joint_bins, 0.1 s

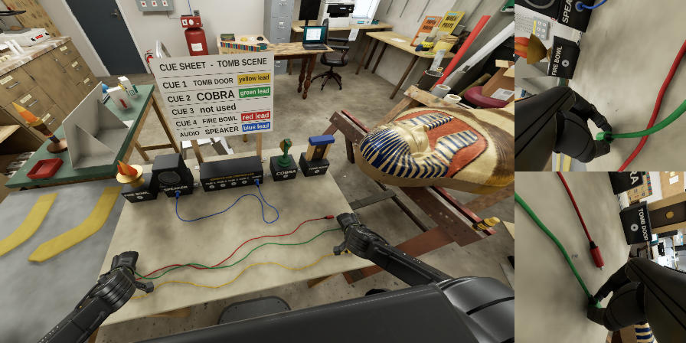R joints -26 56 -17 115 -11 -55 44, 350 -403 13, 3 -48 -88, 100 6 0, 1, tips 12 31 104, 13 51 106, 5 37 55, -8 33 50, -18 33 45. L joints -31 52 -13 118 -14 -59 46, 324 399 15, -1 47 -88, -100 -4 -1, 1, tips 6 -28 104, 18 -45 105, 6 -37 55, -8 -34 49, -18 -34 44. Torso joints 875. Base. Camera 127 -13 682, 64 -10 -76, -15 -99 0

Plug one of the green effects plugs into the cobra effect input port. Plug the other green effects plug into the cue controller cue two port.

128 133 127 131 132 131 124 0 127 126 129 128 129 129 128 128 127 128 129 127 128 129 127 128 133 126 135 131 128 123 0 127 129 128 128 126 129 128 127 127 128 127 126 128 128 128 128 128 128 128
